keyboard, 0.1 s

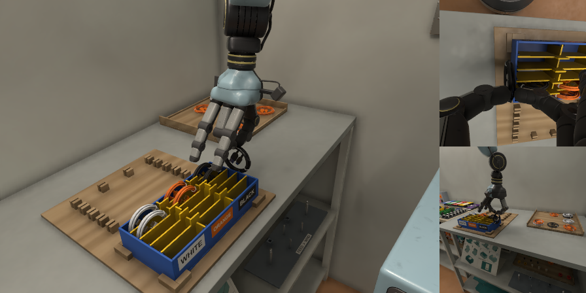R 17 353 631, -10 99 -12, -60 -16 -79, 4, tips 0 -15 158, 30 107 171, 0 12 160, -30 105 171. Base. Camera 1339, -3 49 87, 100 5 0

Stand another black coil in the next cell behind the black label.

> r6 s1 e4 x4
